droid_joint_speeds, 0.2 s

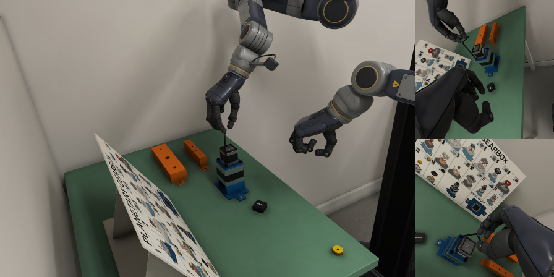R joints 51 99 -104 114 56 -59 75, 484 -173 213, -1 -1 -100, 100 4 -1, 10, tips 15 34 124, 24 59 125, 6 59 125, -10 40 66, -21 39 59. L joints 42 73 -101 123 51 -57 33, 358 17 172, 0 0 -100, -58 82 0, 7, tips 17 -32 106, 18 -63 108, 7 -43 74, -10 -40 66, -21 -39 59. Torso joints 636. Base. Camera 845 538 607, -35 -81 -47, -90 44 -9

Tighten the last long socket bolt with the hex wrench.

[0.41, 0.05, -0.04, -0.19, 0.89, 1.09, -2.16, 0.90, 0.000, 0.000, 0.000, 0.000, 0.000, 0.000, 0.000, 0.000, 0.000, 0.000, 0.000, 0.000, 0.000, 0.000, 0.000, 0.00, 0.00, 0.00, 0.00, 0.00, 0.00, 0.00, 0.93, 0.000, 0.000, 0.000, 0.000, 0.000, 0.000, 0.000, 0.000, 0.000, 0.000, 0.000, 0.000, 0.000, 0.000, 0.000, 0.000, 0.000, 0.000, 0.00]
